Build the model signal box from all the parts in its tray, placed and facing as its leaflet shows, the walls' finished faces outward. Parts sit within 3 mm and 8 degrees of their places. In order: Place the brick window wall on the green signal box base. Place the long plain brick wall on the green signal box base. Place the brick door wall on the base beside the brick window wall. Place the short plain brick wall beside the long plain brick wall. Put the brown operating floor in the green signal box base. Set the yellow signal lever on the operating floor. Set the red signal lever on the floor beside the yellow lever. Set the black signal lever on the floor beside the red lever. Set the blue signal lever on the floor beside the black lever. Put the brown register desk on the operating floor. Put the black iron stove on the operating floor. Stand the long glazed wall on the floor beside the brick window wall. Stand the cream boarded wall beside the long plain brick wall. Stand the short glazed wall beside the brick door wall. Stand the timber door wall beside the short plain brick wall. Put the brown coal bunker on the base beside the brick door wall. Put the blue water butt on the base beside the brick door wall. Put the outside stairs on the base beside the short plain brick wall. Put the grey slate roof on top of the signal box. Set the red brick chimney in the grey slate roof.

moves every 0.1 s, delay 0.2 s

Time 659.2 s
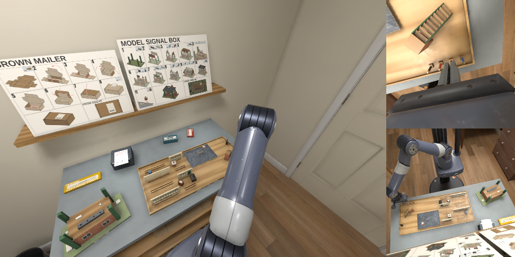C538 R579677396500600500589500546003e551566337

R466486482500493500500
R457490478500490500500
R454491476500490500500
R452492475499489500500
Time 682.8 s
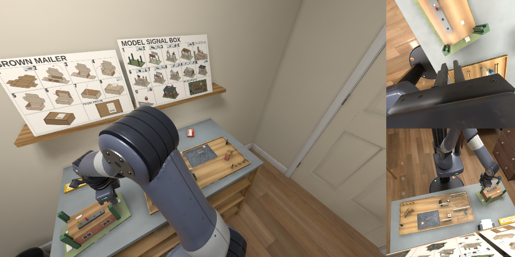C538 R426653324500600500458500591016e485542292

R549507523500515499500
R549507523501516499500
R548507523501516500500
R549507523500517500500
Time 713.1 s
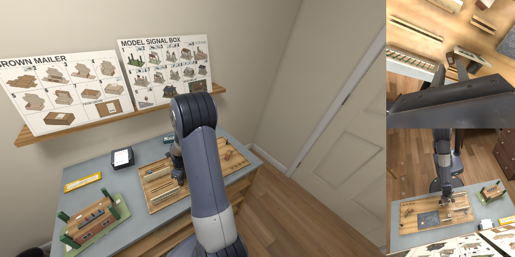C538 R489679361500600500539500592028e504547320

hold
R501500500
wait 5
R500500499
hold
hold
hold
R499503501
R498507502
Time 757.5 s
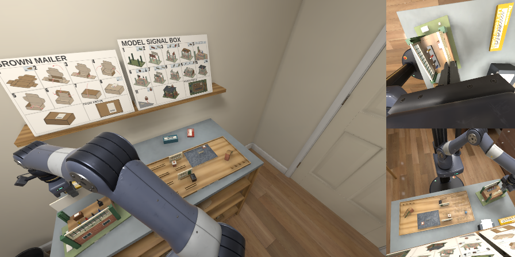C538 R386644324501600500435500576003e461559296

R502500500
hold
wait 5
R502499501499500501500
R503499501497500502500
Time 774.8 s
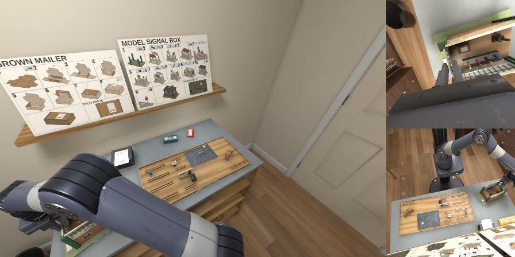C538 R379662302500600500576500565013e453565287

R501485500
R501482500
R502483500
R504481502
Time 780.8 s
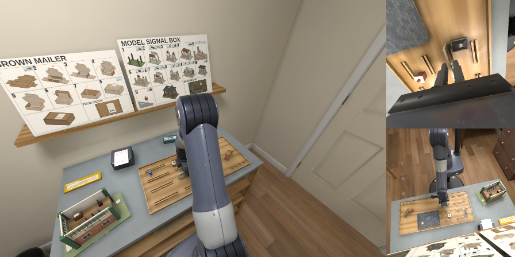C538 R493680374499600501546501411012e506552327

hold
hold
R501492500
R499486499500499500500
R494484496500497500500
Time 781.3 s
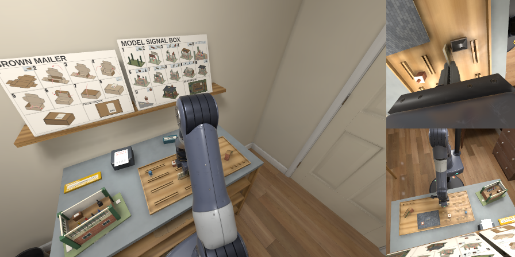C538 R493680374499600500546501411003e506551327

R486486491500494500500
R475486484500488500500
R464484480500482500500
R458483476500477500500
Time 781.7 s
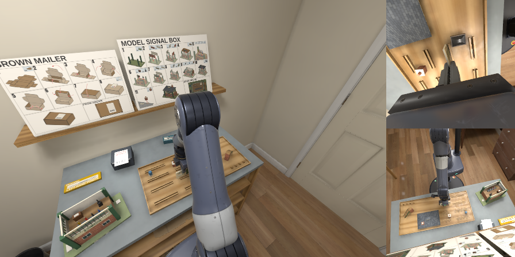C538 R490674372500600500550501413003e506548322

R456482475499474500500
R456482474499471500500
R456483475500469501500
R455482475500468501500
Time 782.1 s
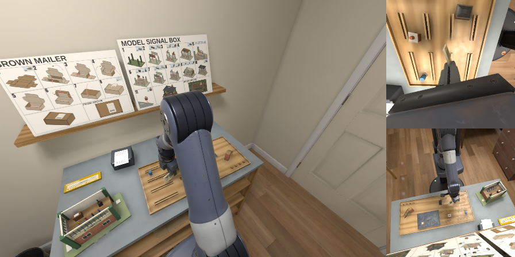C538 R473667363500600500575500434003e499545313

R456482475499467500500
R456482475499467500500
R455482475500467501500
R456482475500468501500
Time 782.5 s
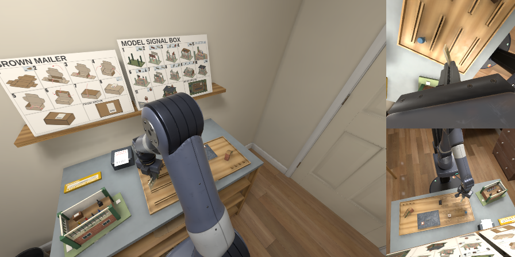C538 R453659352500600500597500475003e494543305

R455482475499468500500
R456483475499470500500
R457483476500473500500
R459483477500477500500
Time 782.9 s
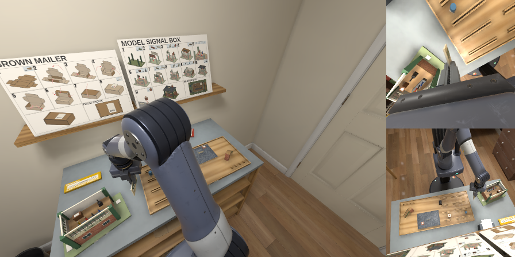C538 R433651341500600500597500524003e487543299

R463485479499480501500
R472490484499485501500
R481494489500490501500
R490502494500495500500
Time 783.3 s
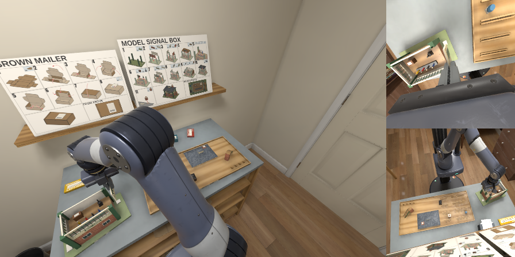C538 R415645331500600500582500557003e480545296

R496507497
R499506499
R501503499
hold
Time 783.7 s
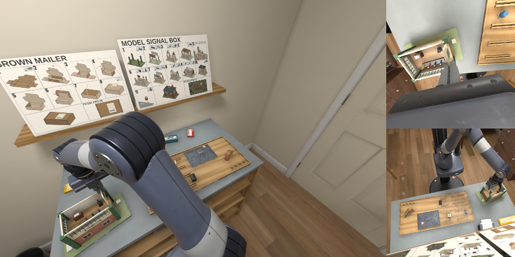C538 R409645328500600500576500565003e477547295

hold
R501499501
hold
hold
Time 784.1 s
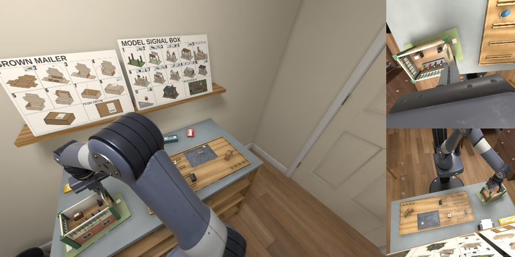C538 R409646328500600500576500565003e476548295

hold
hold
hold
R502499500
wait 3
R502499500502500502500
R503499499504500504500
R503499499504500505500
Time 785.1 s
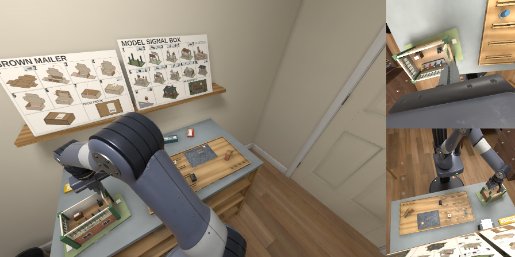C538 R409646328500600500576500565003e476548295

R503500500503500504500
R502503500502500502500
R501504499
R502503498
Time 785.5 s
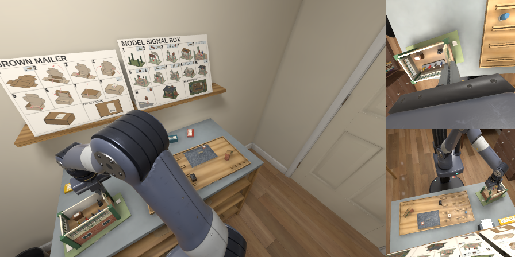C538 R410646328495600505576501565003e479545293

R503501498499500499500
R501502500497500497500
R500504501494500495500
R500507501495500496500
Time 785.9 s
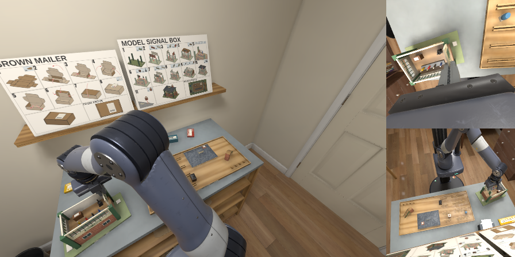C538 R410648328494600506576501565003e479545293

R501509501
R501510500
R502512500
R501517500
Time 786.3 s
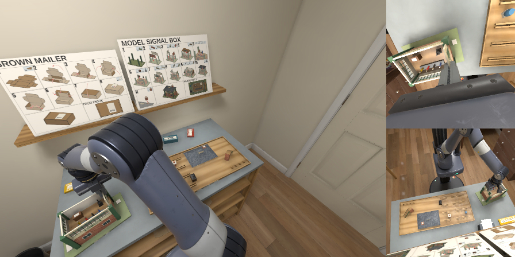C538 R410651328499600500576501565003e475548296

R501521500
R501518500
R502512500
R502506500
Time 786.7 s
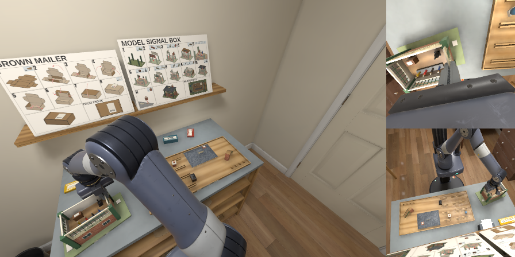C538 R409658328499600500576501565003e472551297

hold
hold
hold
R501499500500500500510
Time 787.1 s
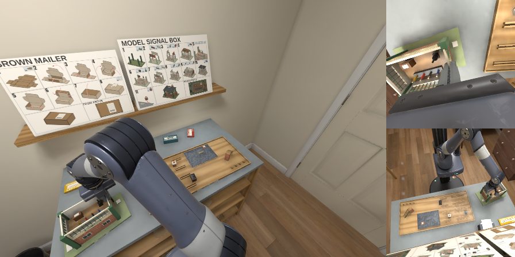C538 R410662328499600500576501565003e471552298

hold
hold
hold
hold
hold
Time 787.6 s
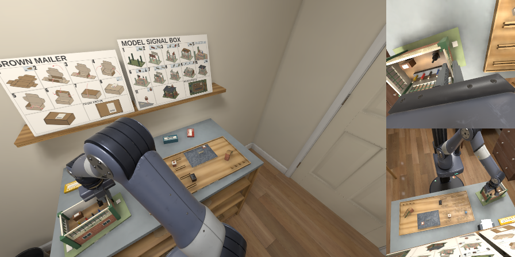C538 R410662328499600500576500565013e471552298

R501493500
R501486500
R501482500
R502483500
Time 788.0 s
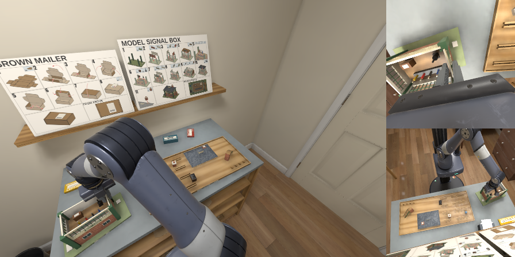C538 R410661328499600500576500565013e471552298

R504483501
R507482502500500500539
R511487504500503500500
R516494507500506499500
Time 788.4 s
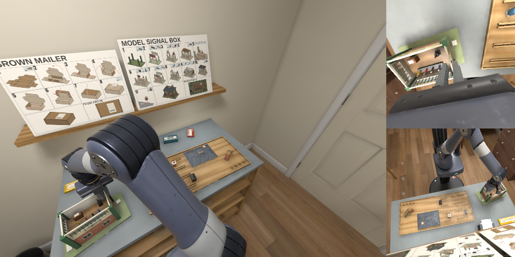C538 R410654328499600500576501565013e474549296

R524502510501510498500
R531507514502515497500
R539511517502520497500
R545513520503523497500
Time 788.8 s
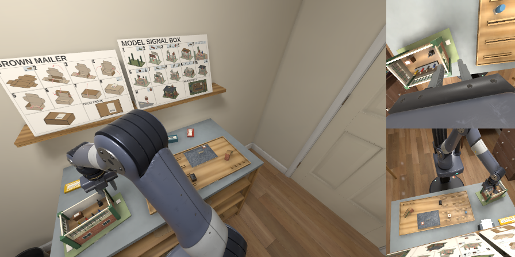C538 R417651331501600500582499558040e479547296

R549514522504526496500
R549514522504528496500
R547514521505529496500
R548515521506531496500
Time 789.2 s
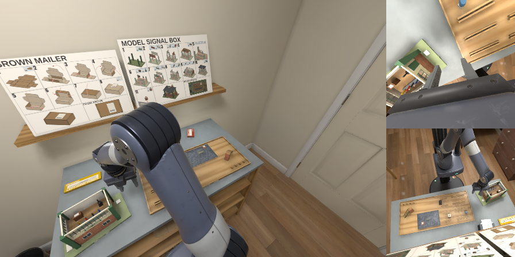C538 R435657340506600503596493527052e484544299

R548514521507531496500
R548514522508531496500
R547514521508531497500
R548514521508530497500
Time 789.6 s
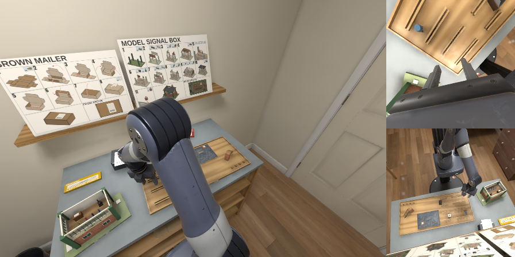C538 R455663349514599506597487481052e489544304

R548514521509529497500
R547514521510528498500
R546514521509526498500
R547514521509524498500
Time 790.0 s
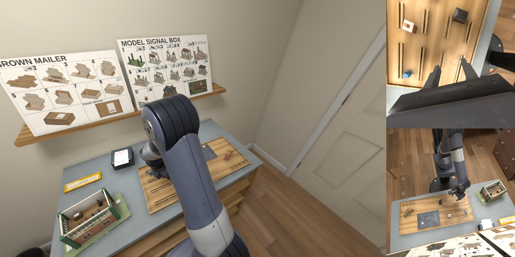C538 R476670358523597510578488439052e493545311

R544513521508521498500
R540512518507517499500
R528508513505511499500
R518505508503506499500
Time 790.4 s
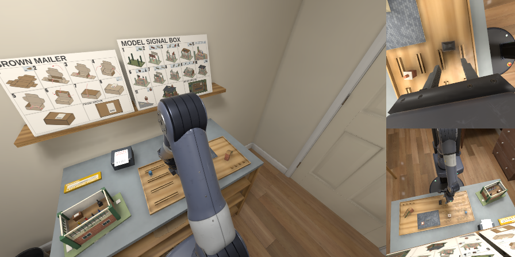C538 R496676367529595512550495414052e498548319

R509502505502503500500
hold
R501499500
hold
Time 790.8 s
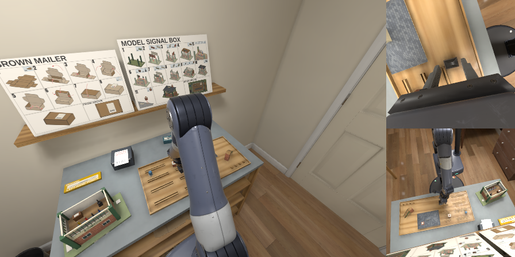C538 R505679371531594513540500408052e502550323

hold
R500500500
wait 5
R500500499
hold
hold
hold
R500503500
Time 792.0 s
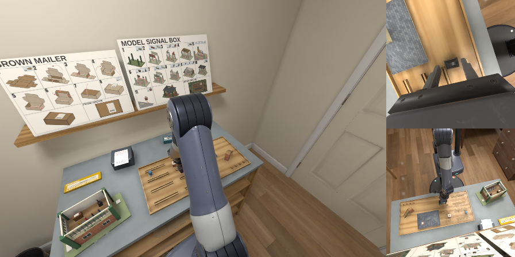C538 R505679371531594513540500408052e501550324

R500506499
R501511499
R501513499
R501512500
R500508500
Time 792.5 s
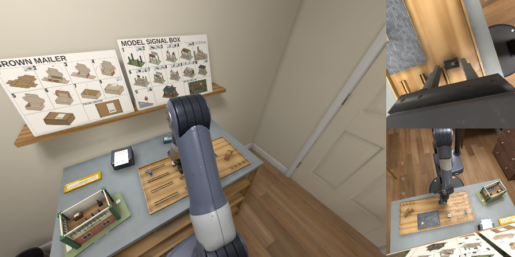C538 R505682371531594514540500408052e501552326

R501504499
hold
hold
hold
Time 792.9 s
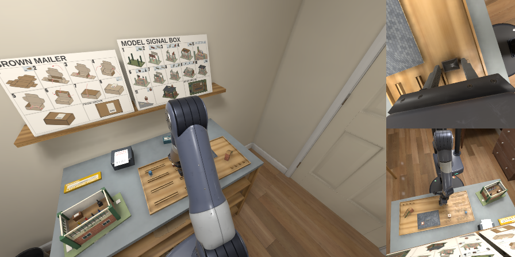C538 R505686371531594514540500408052e500554328

R500500500500500500492
hold
R500499500500500500492
R500499499500500500492
R501499499500500500492
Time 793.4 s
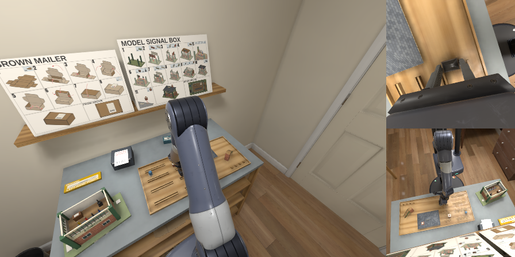C538 R505686371531594513540500408044e499554328

R501500500
R501500500500500500492
hold
hold
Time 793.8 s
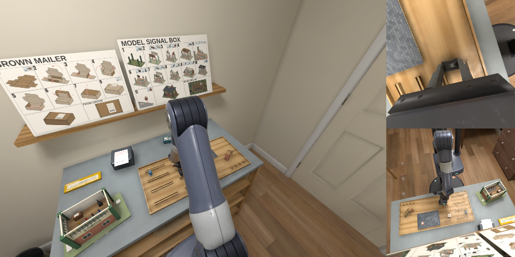C538 R505686371531594513540500408038e500554328

hold
R500492500
R500485500
R500484499
R500485498
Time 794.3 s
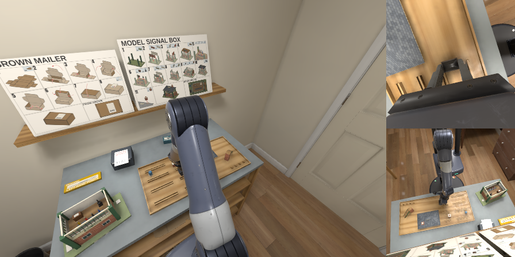C538 R505684371531594513540500408038e500554328

R495485496
R488485491
R476486484500499500500
R466487478500498500500
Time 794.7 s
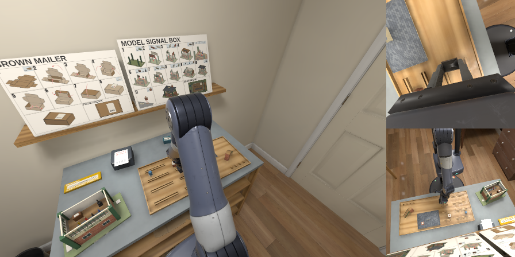C538 R503677369531594513540500408038e501550322

R461487474500498500500
R458486473500498500500
R458485473500497500500
R457485473500497501500
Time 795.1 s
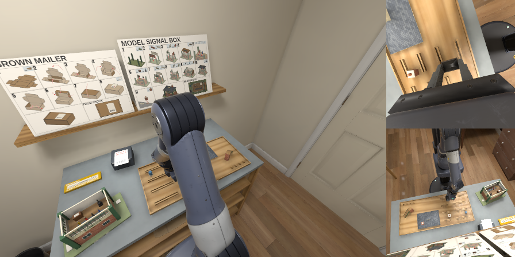C538 R488671360531594515542500409038e496546314

R456485472500497501500
R456486472499497500500
R457486472499497500500
R458486473500497501500
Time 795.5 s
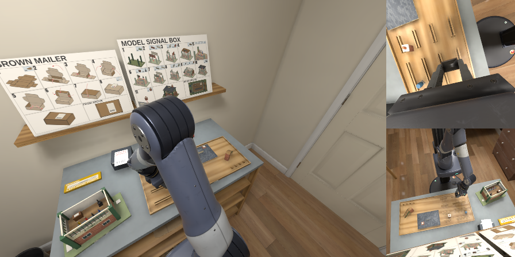C538 R469665348531594516546500411038e490544304

R458485473500497501500
R457486473500497500500
R457486473500497500500
R457485473499496500500
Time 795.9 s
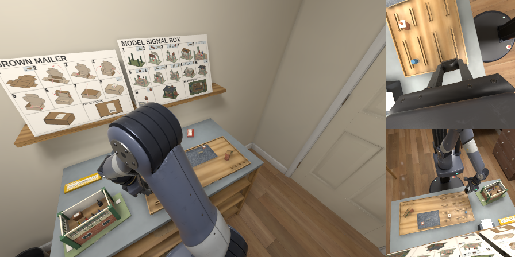C538 R450659336529594518551500414038e485543296

R458485473499496501500
R457486472500497501500
R457486472500497500500
R457486473500496500500
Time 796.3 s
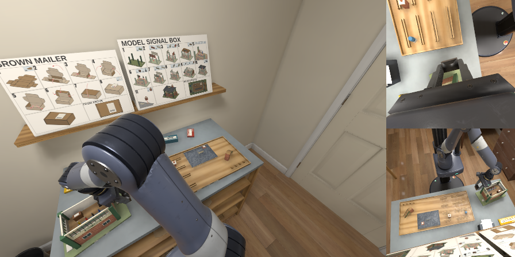C538 R431652325528594519555500417038e478545290

R458486474500497500500
R458485473500497500500
R458485472500497500500
R457486472500497501500
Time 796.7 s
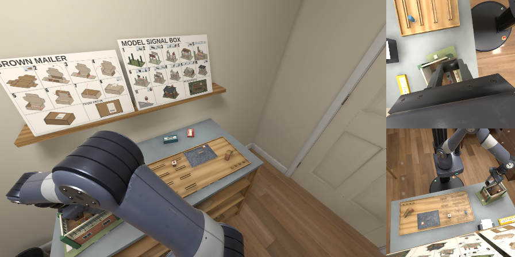C538 R412646313528594521559500419038e469550285

R456488472500497501500
R458492473500497500500
R462503475500497500500
R467516478
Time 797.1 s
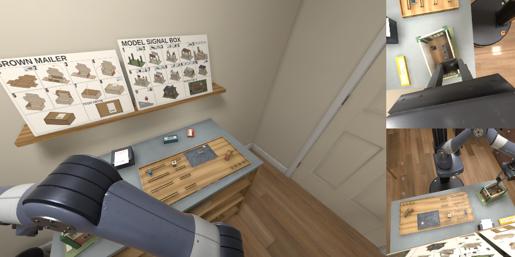C538 R393641301527594522563500422038e459558280

R476531485
R485543490
R494550496
R499551499
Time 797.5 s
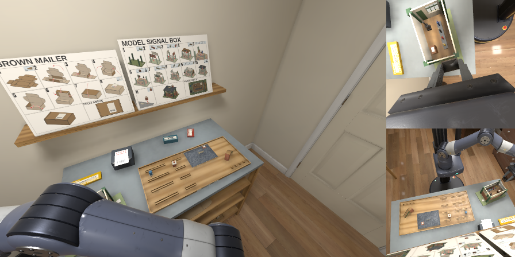C538 R379650293527594523564500423038e447572276

R501549500
R501545500
R501532500
R502520500
